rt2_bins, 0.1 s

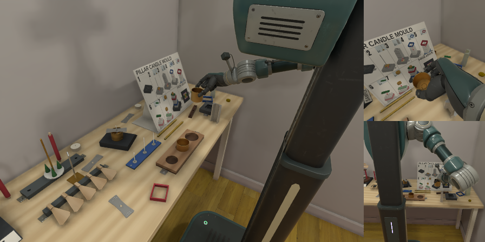R 317 -294 150, 55 46 -70, 64 -76 1, 33, tips 15 13 124, 15 77 125, 6 45 63, -10 43 56, -22 42 51. Base. Camera 0 478 530, 38 -75 -55, -87 -48 5

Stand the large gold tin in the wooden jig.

0 122 145 124 128 128 137 207 128 128 128 128 128 128 128 128 128 128 128 128 128 128 128 128 128 128
